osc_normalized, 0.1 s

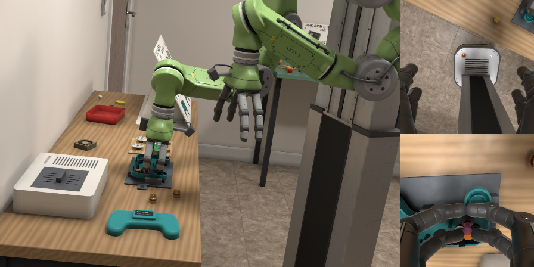R 428 -97 831, 6 -2 -100, 39 92 0, 0, tips 18 -8 130, 18 6 130, -18 12 130, -18 -12 130. L 302 100 1016, 0 0 -100, 0 -100 0, 126, tips 18 74 147, 18 -74 147, -18 -74 147, -18 74 147. Base. Camera 902 1205 1380, -40 -87 -30, -92 38 11

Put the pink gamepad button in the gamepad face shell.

[0.000, 0.000, -0.005, 0.000, 0.000, 0.000, 1.00, 0.000, 0.000, 0.000, 0.000, 0.000, 0.000, 0.000, 0.000, 0.000, 0.000, 0.000, 0.000, 0.000, 0.000, 0.000, 0.000, 0.000, 0.000, -1.00, 0.000, 0.000, 0.000, 0.000, 0.000, 0.000, 0.000, 0.000, 0.000, 0.000, 0.000, 0.000, 0.000, 0.000, 0.000]
